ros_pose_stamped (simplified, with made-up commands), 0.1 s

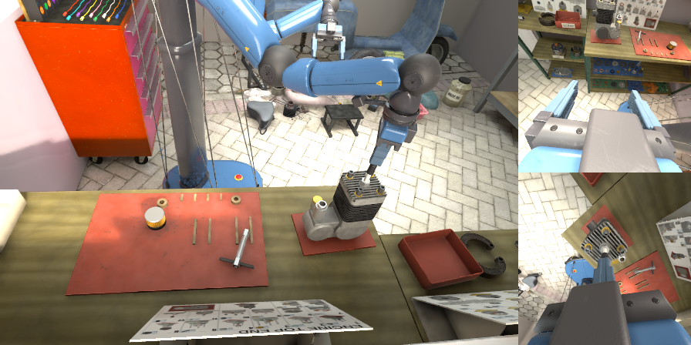R 677 -324 308, 0 0 -100, 8 -100 0, 0. L 408 189 278, 33 -77 -54, -92 -39 0, 94. Base. Camera 612 -946 803, -24 65 -72, 90 43 8
right_pose: {position: {x: 0.6769, y: -0.3243, z: 0.3082}, orientation: {x: 0.999, y: 0.041, z: 0.002, w: 0.000}}
right_gripper: {position: 0.0000}
left_pose: {position: {x: 0.4076, y: 0.1895, z: 0.2781}, orientation: {x: 0.732, y: -0.485, z: 0.399, w: 0.263}}
left_gripper: {position: 0.0940}
base: {forward: 0.0000, left: 0.0000, turn_left: 0.000}

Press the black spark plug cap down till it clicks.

right_pose: {position: {x: 0.6772, y: -0.3243, z: 0.3078}, orientation: {x: 0.999, y: 0.041, z: 0.002, w: 0.000}}
right_gripper: {position: 0.0260}
left_pose: {position: {x: 0.4074, y: 0.1895, z: 0.2776}, orientation: {x: 0.732, y: -0.485, z: 0.399, w: 0.263}}
base: {forward: -0.0002, left: 0.0000, turn_left: 0.000}
